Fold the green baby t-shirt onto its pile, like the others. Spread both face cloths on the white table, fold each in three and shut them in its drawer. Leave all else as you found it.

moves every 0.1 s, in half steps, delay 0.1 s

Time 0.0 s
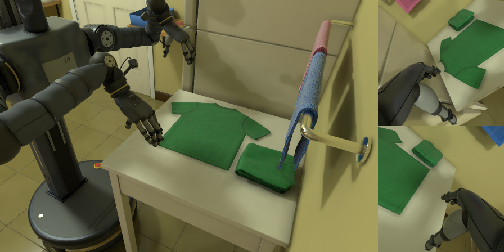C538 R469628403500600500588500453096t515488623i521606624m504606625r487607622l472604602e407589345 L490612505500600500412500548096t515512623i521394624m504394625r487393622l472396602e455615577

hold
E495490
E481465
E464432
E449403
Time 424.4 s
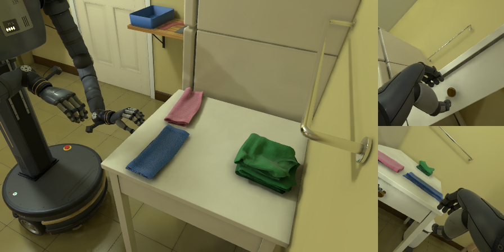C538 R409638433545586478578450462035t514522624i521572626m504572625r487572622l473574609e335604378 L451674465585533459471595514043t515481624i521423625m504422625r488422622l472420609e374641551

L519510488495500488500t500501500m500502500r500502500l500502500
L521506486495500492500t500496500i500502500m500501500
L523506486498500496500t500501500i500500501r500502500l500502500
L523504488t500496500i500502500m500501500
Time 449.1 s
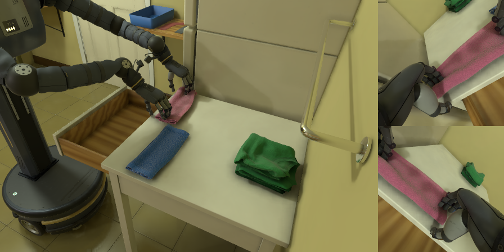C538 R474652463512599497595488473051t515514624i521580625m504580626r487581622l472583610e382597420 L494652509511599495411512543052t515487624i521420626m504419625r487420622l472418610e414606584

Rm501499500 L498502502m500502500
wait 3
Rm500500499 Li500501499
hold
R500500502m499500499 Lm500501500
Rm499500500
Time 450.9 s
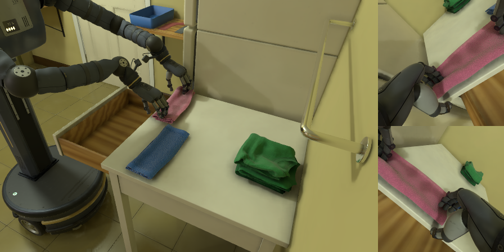C538 R471652465513599496595487471051t515514624i521580625m504580626r487581622l472583610e381598419 L491652510511599494412513545052t515487624i521419626m505419625r487420622l472418610e412607586

R488502505500502498500 L488504503498502496500
R486502505498502494500 L488504503498502494500
R484504505497502490500 L488506503495502490500
R484506505495502486500m500500499e491508491 L486506503493502489500
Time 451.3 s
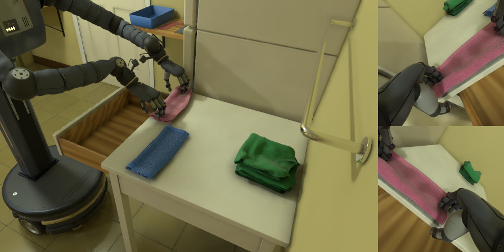C538 R468652466516599495594483470051t515514624i521580626m504580626r487581622l472583610e380600418 L489652511515598492413517546052t515487624i521419626m504419625r487420622l472418610e409608590

R484508505495502482500 L484508505491502485500i500501499
R484508505494502480500 L484508505490504481500
R482508505492502479500m501500500 L484508503488504481500
R484508503492502479500 L486510503488502481500i500501500
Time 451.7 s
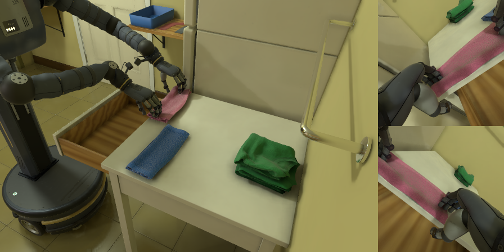C538 R465654466529595490590469470051t515514624i521580626m504580625r487581622l472583610e377603416 L486654511527595485417531546052t515487624i521420625m504419625r487420622l472418610e403611594

R484508503492502479500 L486508503488502481500
R486508505492502481500m500499500 L486508501488502481500i500502500
R488508505495502482500 L488508501490502481500
R490508503495502482500e494512506 L490508501491502483500
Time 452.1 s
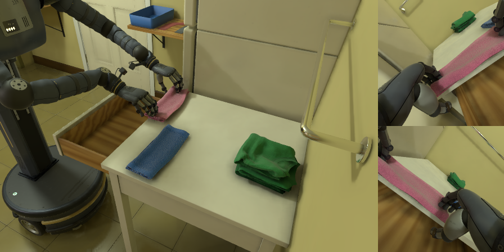C538 R463655467544589485583454470051t515514624i521580626m505581625r487581622l472583610e374608417 L484655512540589477423546544052t515487624i521420625m504419625r487420622l472418610e394617596

R490508503493502483500e495510508 L490508501491502483500
R490508503493502483500e493514511 L492508501489502485500
R492506503495502482500m499499500e493514511 L492506501491500485500
R492506503495502484500e495512510 L492506501491500485500m501502500
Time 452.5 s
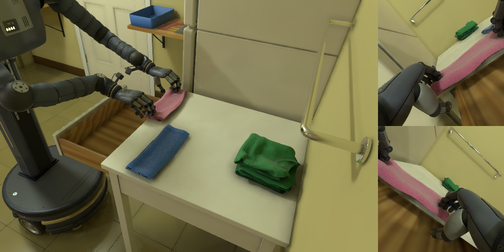C538 R461656468555581480576441472051t515514624i521580626m504580625r487581622l472583610e373610419 L483656512550581470430558541052t515487624i521420625m504419625r487420622l472418610e385624593

R494506502495502486500 L494506500491500487500i500501501
R496506500495502486500 L496506500493500487500
R496506500495502488500 L496506500495502488500
R496504500497502490500 L496506500495502490500
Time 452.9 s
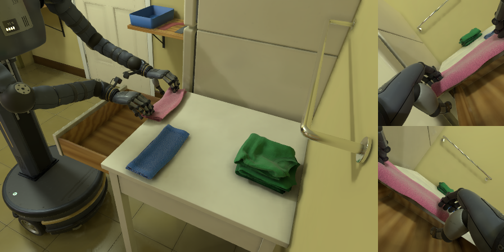C538 R460657468563574476569432473051t515514624i521580626m504580625r487581622l472583610e372613421 L482657512558574466437568537051t515487624i521420626m505420625r487420622l472418610e376631588

R498502500498500494500 L498504500
Li500500499
R500500500 Lm499501500
hold
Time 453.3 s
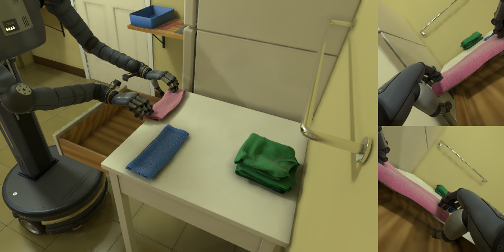C538 R460657468566571475566429474051t515514624i521580626m504580625r487581622l472583610e372613422 L482657512561571464439570536052t515487624i521419625m504420625r487420622l472418610e375632586

Rm501499501
R500498500
R500492500
R502488500
R504488498m500500499
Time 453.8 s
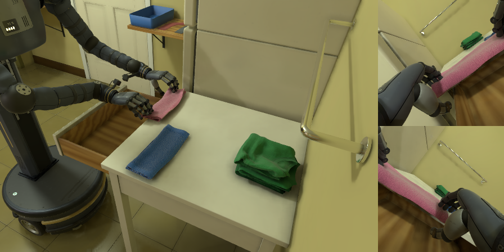C538 R460656468566571475566429474051t515514624i521580626m504579626r487581622l472583610e372613421 L481657512561571464439570536052t515487624i521419625m504420625r487420622l472418610e375632586

R506492498500502500500
R508496497
R510498495
R512500495 Li500502501m501500500
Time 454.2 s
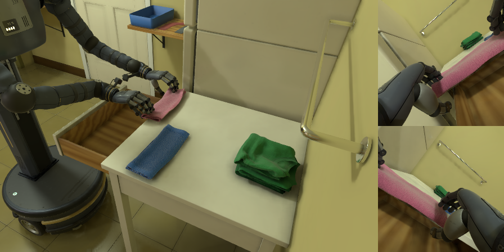C538 R461655467566571474566429474051t515514624i521580626m504579625r487581622l472583610e372612421 L482657512561571464439570536052t515487624i521419625m504420625r487420622l472418610e375632586

R510500495
R506504498
R504508500 Li500501500
R504510500 Lm499500500
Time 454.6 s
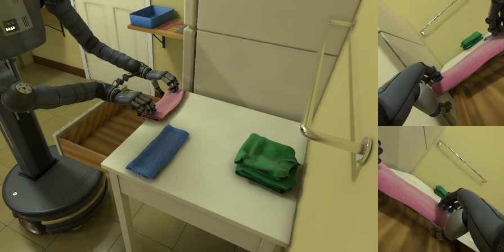C538 R463655466566571474566429474051t515514624i521580626m504580625r487581622l472583610e373612422 L482657512561571464439570536052t515487624i521420626m505420625r487420622l472418610e374632586

R502512500
R502510500
Lm500501500
R500502500 L500502500498498500500i500500499
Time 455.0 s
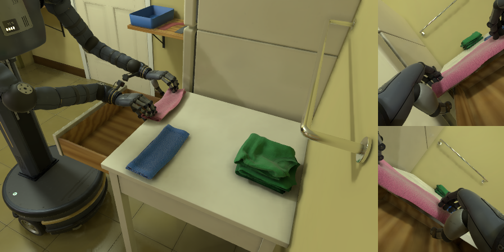C538 R463657466566571474566429474051t515514624i521580626m504580625r487581622l472583610e372613423 L481657512561571464439570536052t515487624i521420626m504419625r487420622l472418610e374632586

R498502500m499501500
R496500500 L500502500500500498500
R494500502 Li500501500
R492500505498500498500e504498502
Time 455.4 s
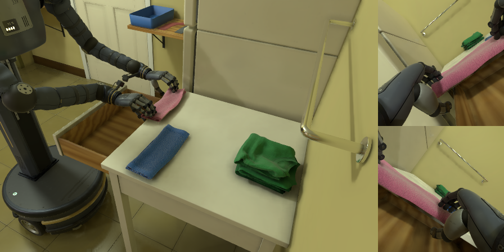C538 R463657467566571474566429474052t515514624i521580626m504581625r487581622l472583610e372613423 L482657512562570464440571536052t515487624i521419625m504419625r487420622l472418610e373633585

R490502505498502498500 L500502500498502498500
R490500505500502498500
R488502505500502498500
R490502503m501499500 L500500500500500498500
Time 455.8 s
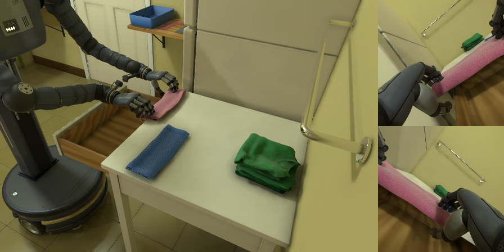C538 R461657468567570473564428474052t515514624i521580626m503581625r487581622l472583610e372613423 L482658512562569463441572535052t515487624i521420625m504419625r487420622l472418610e373634585

R494502502500500498500 Lt500499500r500503500l500502500
R498500500498500496500 L500502500498500498500i500501500r500500499l500500499
Rt500502500i500497500m500497500r500498500l500498500 Lr500502500l500502500
Rt501505500m500499500r500494500l500494500 L500500500500500498500t501495500i500503500m500502500r500504500l500504500
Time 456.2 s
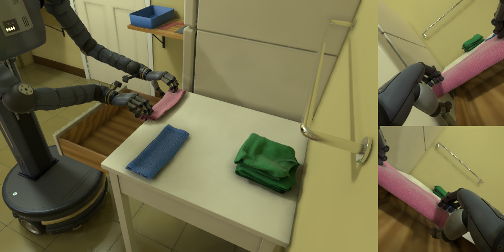C538 R460657468568568472563426474051t515514624i521580626m504580625r487580622l472582610e372614424 L482658512563568462442574535051t515486624i521420625m504420625r487421621l472419609e372635584

R502498500500500498500t500503500i500497500m500497500r500497500l500498500 L502498498500500498500t500497500m500504500r500503500l500504500
R504498500t500502500m500499500r500495500l500495500 L504498498t500497500i500502500m500501500r500504500l500504500
R504496498500500498500t500507499i500495499m500497500r500496500l500496500 L504496498498500498500t500493500i500504500m500503500r500503500l500503500
R504496498t501514498i500492499m500496500 L504496498t500496500i500505500m500505500r500504500
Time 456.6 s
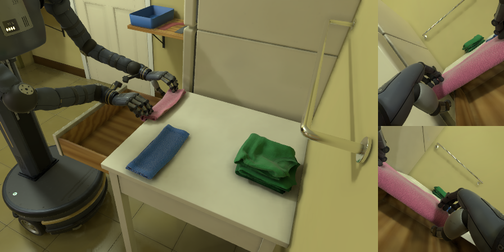C538 R460657468569567472562426475044t515518624i521577625m504578625r487575622l472576610e372614424 L482657512564566461443575534044t515482624i521423625m504422625r487425622l472424609e372635583

R504496498500500498500t501516497i500491499m500495499r500497500l500497500 L504496498t500496500r500505500l501505500
R506494498t501513497i500492499m500494499r500496500l500496500 L504494498500500498500t500497500i500505500m500505500r500505500
R506494498498500498500t501509498i500493499m500494499r500495500l500495500 L504494498i500505500m500505500r500505500l500505500
R504494498i500494499m500495500r500495500l500495500 L506496498498500498500t500497500m500505500r500505500l500505500
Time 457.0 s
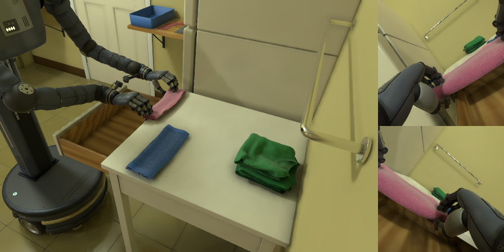C538 R461656467570566471561425475019t516535621i521567624m504571624r487570622l473572610e372614424 L483656511565566461444575534034t515477624i521429625m504428626r487431622l473429609e372635582

R504496498500500498500t500504500m500496500r500496500l500496500 L506496498t500497500i500505500m500505500r500505500l500505500
R504496498t500504500i500495500m500496500r500496500l500496500 L504494498t500496500i500505500m500506500r500505500l500505500
R504496498t500504499i500495499m500496499r500496500l500496500 L504494498500500498500t500496500m500505500r500505500l500505500
R504494500t500505499i500495499m500496500r500496500l500496500 L504496498t500496500i500505500m500506500
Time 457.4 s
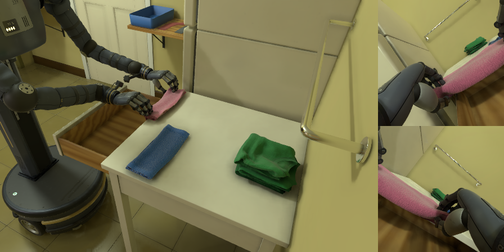C538 R462655467570565471560424475012t516538622i521563624m504567624r487565622l473567610e372613423 L484655511565564461445576533024t515473624i521434625m504434626r487437622l472435609e373635581

R502496500498500498500t500506499i499495499m500496500r500496500l500497500 L502498498t500496500i500505500m500506500
R502498500 L500498498t500496500i500505500r500501500
Rt500506498i500494499m500496499r500498500l500498500 Lt500495500
Rt500507498i500493499m500496499r500498500l500497500 L500500500t500497499r500506500l500506500
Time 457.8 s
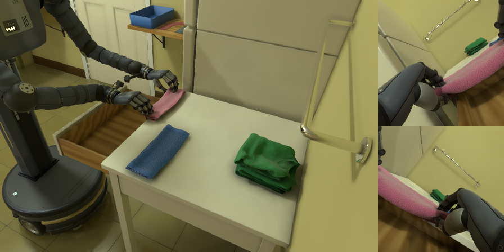C538 R463654467571564471560423476010t516538622i521562625m504564625r487561622l473563610e373613424 L484654510566564461445577533016t515470625i521439626m504438626r487439622l472437609e373635581

Rm500496499r500498500 Lt500491497i500505498m500505498
Rm500496499r500498500l500498500 Lt501485495i500509497m500507497r500506500l500506500
Rt500509497i500493498m500496499r500498500l500498500 Lt501485495
Rm500496499r500498500 Lt501488496
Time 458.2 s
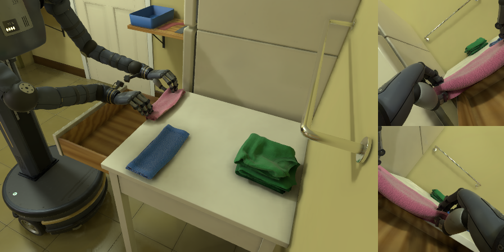C538 R463654467571564471560423476008t516538622i521561625m504562625r487559622l473560610e373613424 L484654510566564460445577533008t515464623i521441625m504440625r487445622l472444609e373635581

Ri500493498
Rm500496499r500498500
Rl500499500
Ri499493498 Li499507498
Rt500510497 Lt501489497
R500500498
R500496498i500492498m500496499 L502498500m501506499
R500492498502500502500r500499500l500499500 L502494500500500502500t501488496i500508497r500502500l500501500
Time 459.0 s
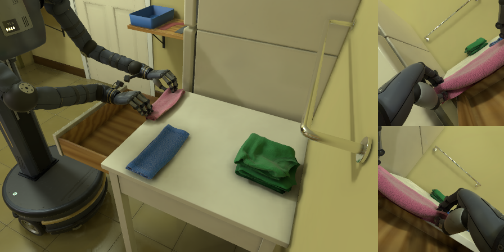C538 R463654467571564471560423476008t516538623i521561625m504562625r487557622l473559610e373613423 L484654510566564461445577533008t515464623i521441625m504441625r487445622l472444609e373635581

R502490498t501510496m500495498 L502490500m500506498
R502490498502498504500t501511496i500491497r500498499 L502490500502498504500m500506498
R502490498502498506500l500499500 L502488498504498506500i499508498l500501500
R502488498503498508500 L504486498505500508500
